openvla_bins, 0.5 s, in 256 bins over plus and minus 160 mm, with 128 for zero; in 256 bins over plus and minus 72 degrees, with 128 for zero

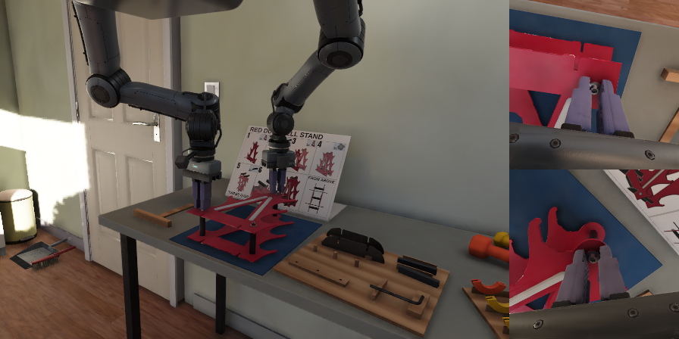R 71 61 1039, -4 97 23, 94 -5 34, 16. L -142 92 876, -4 97 23, -82 -16 54, 13. Base. Camera 400, 4 -97 -24

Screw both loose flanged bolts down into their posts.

128 128 128 125 191 144 1 128 128 128 126 191 143 0 128 128 128
